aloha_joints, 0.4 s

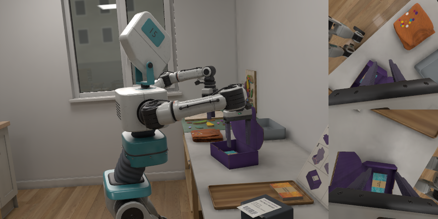R joints 101 28 -97 91 100 -88 -25, 486 -109 122, 1 1 -100, -100 4 -1, 88. L joints 110 41 -96 91 106 -97 4, 486 210 202, 0 0 -100, 73 68 0, 44. Torso joints 308. Base. Camera -211 -1413 559, 25 95 -17, 96 -26 -7
[1.928, 0.710, -1.670, 1.595, 1.843, -1.697, 0.069, 0.34, 1.770, 0.487, -1.691, 1.596, 1.740, -1.529, -0.434, 0.68, 0.308, 0.000, 0.000, 0.000]

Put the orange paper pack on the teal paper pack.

[1.927, 0.711, -1.671, 1.597, 1.842, -1.696, 0.070, 0.34, 1.789, 0.766, -1.706, 1.725, 1.719, -1.561, -0.565, 0.72, 0.309, 0.000, 0.000, 0.000]
